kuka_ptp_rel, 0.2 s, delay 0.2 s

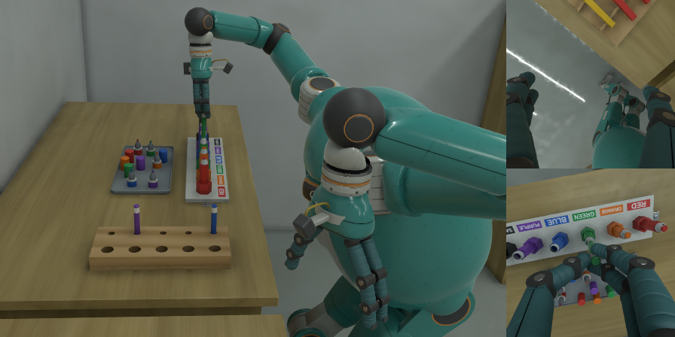R joints 116 107 -62 119 121 -101 -37, 384 -336 179, -7 9 -99, 14 99 8, 0, tips 0 -8 145, 12 9 147, -12 2 146. L joints 111 147 -62 120 -59 105 -49, 239 498 215, 0 0 -100, 57 -82 0, 126, tips 0 75 145, 12 -74 147, -12 -74 147. Torso joints 345. Base. Camera 434 1098 653, -12 -91 -40, -99 11 5

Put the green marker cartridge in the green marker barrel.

R: PTP_REL {A1 -2.00, A2 0.59, A3 -0.94, A4 1.50, A5 -1.30, A6 2.82, A7 -0.49}
